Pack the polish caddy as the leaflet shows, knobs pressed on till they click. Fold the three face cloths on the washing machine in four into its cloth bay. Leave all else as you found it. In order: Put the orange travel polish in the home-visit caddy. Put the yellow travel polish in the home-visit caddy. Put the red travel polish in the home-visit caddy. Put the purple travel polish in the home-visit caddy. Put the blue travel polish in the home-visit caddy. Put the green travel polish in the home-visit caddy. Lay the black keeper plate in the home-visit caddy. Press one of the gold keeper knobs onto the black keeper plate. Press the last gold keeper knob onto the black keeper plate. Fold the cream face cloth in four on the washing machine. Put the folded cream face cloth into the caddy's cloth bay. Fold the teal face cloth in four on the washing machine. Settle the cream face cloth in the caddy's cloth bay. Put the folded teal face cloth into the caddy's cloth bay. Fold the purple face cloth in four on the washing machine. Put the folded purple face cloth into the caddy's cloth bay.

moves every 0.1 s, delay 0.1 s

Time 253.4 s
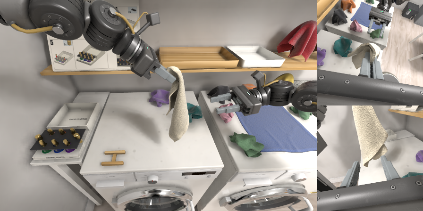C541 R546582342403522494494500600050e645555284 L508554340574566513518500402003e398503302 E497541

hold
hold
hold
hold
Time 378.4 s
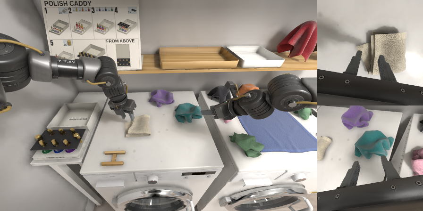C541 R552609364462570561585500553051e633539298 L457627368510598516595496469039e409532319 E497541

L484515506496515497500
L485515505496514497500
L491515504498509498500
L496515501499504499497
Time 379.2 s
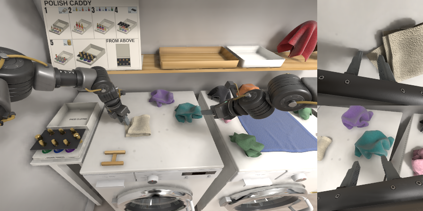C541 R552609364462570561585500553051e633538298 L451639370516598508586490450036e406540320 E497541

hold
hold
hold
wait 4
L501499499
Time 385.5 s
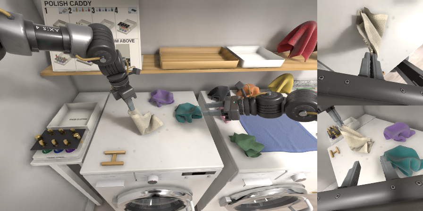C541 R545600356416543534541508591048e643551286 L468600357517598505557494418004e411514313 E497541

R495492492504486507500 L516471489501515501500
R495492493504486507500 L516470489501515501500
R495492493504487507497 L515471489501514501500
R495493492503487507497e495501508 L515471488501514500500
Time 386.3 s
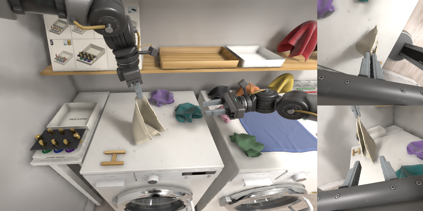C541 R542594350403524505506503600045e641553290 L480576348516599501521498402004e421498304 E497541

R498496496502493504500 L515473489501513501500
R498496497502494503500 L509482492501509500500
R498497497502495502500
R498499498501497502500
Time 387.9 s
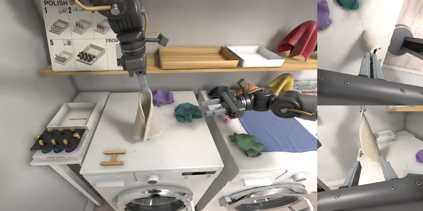C541 R541592348402517494494500600045e639555293 L485567345515599501506500400004e426491300 E497541

hold
hold
hold
hold
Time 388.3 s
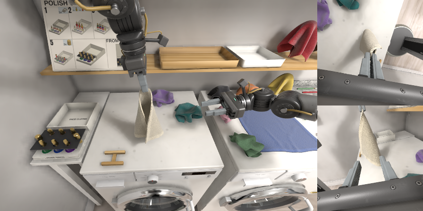C541 R541592348402517494494500600045e639555293 L485567345515599500506500400004e426491300 E497541

hold
hold
hold
hold
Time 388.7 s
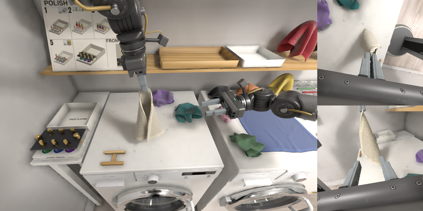C541 R541592348402517494494500600045e639555293 L485567345515599500506500400004e426491299 E497541

hold
hold
hold
hold
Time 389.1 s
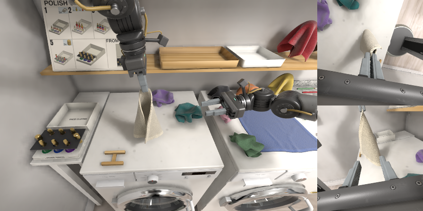C541 R541592348402517494494500600045e639555293 L485567345515599501506500400004e426491300 E497541

hold
hold
hold
hold
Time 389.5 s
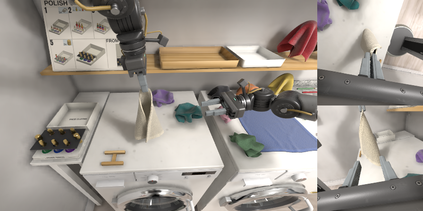C541 R541592348402517494494500600045e639555293 L485567345515599501506500400004e426491300 E497541

hold
hold
hold
hold
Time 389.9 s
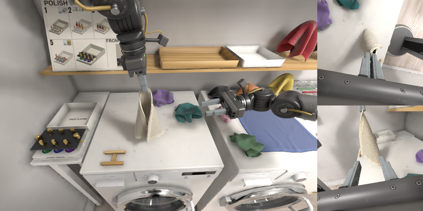C541 R541592348402517494494500600045e639555293 L485567345515599501506500400004e426491300 E497541

hold
hold
hold
hold
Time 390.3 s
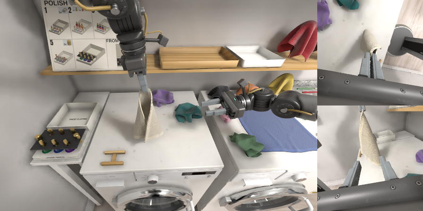C541 R541592348402517494494500600045e639555293 L485567345515599501506500400004e426491300 E497541

hold
hold
hold
hold
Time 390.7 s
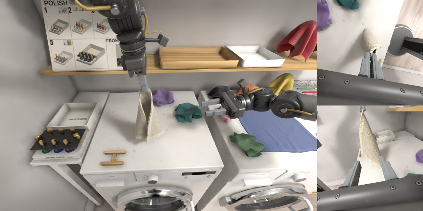C541 R541592348402517494494500600045e639555293 L485567345515599501506500400004e426491300 E497541

hold
hold
hold
hold
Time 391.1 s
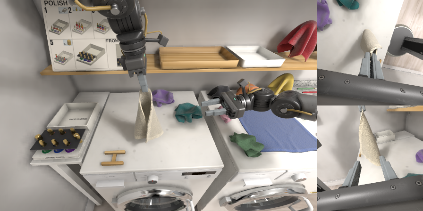C541 R541592348402517494494500600045e639555293 L485567345515599501506500400004e426491300 E497541

hold
hold
hold
hold
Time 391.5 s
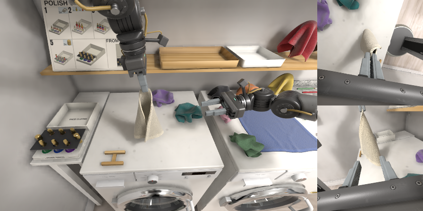C541 R541592348402517494494500600045e639555293 L485567345515599501506500400004e426491300 E497541

hold
hold
hold
hold
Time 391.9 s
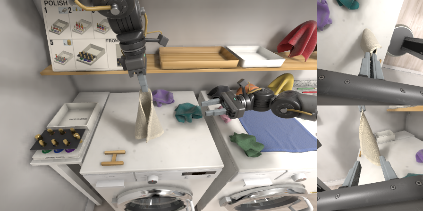C541 R541592348402517494494500600045e639555293 L485567345515599501506500400004e426491300 E497541

hold
hold
hold
hold
hold
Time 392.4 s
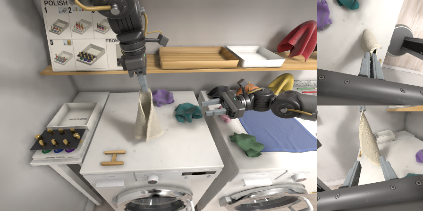C541 R541592348402517494494500600045e639555293 L485567345515599501506500400004e426491300 E497541

hold
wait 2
L500499500500499500500
L500499500500498500500
L500499500500497500500
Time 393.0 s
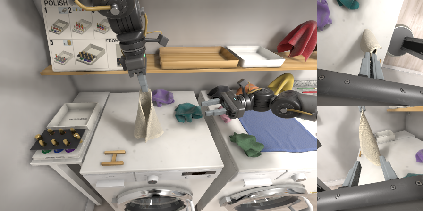C541 R541592348402517494494500600045e639555293 L485567345515599501507499400004e426491299 E497541

L500499499500496500500
L500499499500494500500
L500498499500493500500
L500498500500492500500
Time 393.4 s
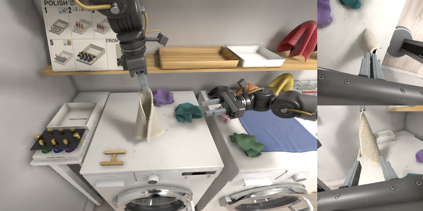C541 R541592348402517494494500600045e639555293 L485567345515599501513499401004e426491299 E497541

L500498500500490500500
L500498499500489500500
L501498499500488500500
L501498499500487500500
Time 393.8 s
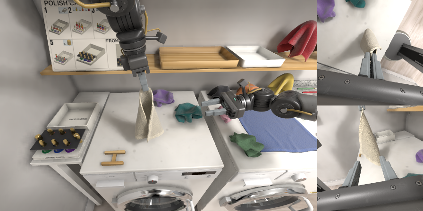C541 R541592348402517494494500600045e639555293 L485566345515599503525499403004e425492300 E497541

L501497499500486500500
L501497499500485500500
L500497499500484500500e502496497
L500497499500484501500
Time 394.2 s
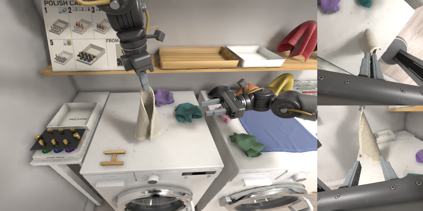C541 R541592348402517494494500600045e639555293 L486565345514599506543499410004e425492300 E497541

L500496499500483500500
L501496499500482500500
L501497499500482500500
L501497499500482500500
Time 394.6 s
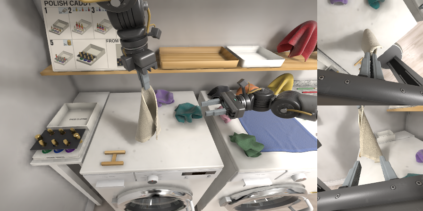C541 R541592348402517494494500600045e639555293 L486564344512599509563499422004e426491299 E497541

L501497499500481500500
L500496499500480500500
L500496499500480500500
L500496499500480500500
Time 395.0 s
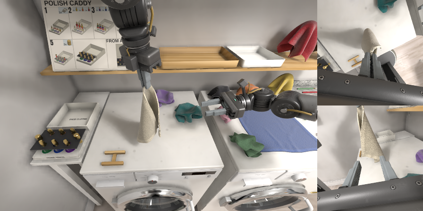C541 R541592348402517494494500600045e639555293 L486563344510599512581499441004e427491299 E497541

L500496499500480500500e508495496
L501496498500481501500e509492492
L501496498500481501500e509493493
L501496498500480500500e508496496
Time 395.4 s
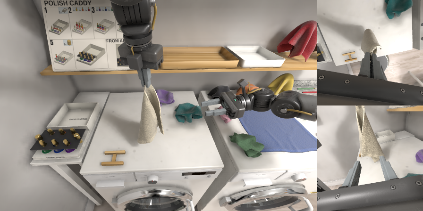C541 R541592348402517494494500600045e639555293 L486561343506599514594500465004e430489297 E497541

R499501500 L500496499500480500500e508495495
R497502500 L500496499500481500500e509494493
R495503499500501501500 L500496498500481500500e509495494
R493504498500502501500 L500496498500482500500e508497496
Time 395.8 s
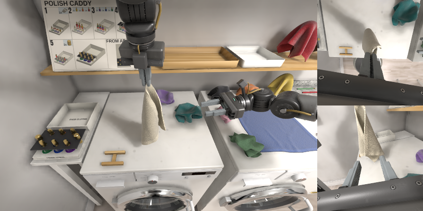C541 R540593348402517494494500600045e639555294 L487560343502599515600500490004e434487295 E497541

R491505498500502501500 L500497498500483500500e509496495
R489507499500502501500 L501497499500483500500e510495493
R487509499500503501500 L500497499500484500500
R486510498500504501500 L500497498500485500500
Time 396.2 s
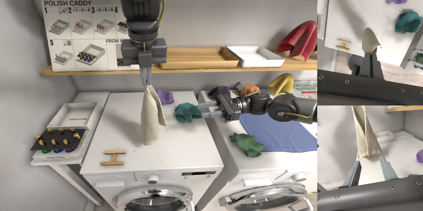C541 R537595348401516496496500600045e638557294 L487559342498599515599500515004e437485293 E497541

R484511497500504501500 L500498498500485500500e508497495
R484511498500504501500 L500498498500486500500
R484511498500504501500 L500497499500487500500e508495493
R484511498500504501500 L500497499500489500500
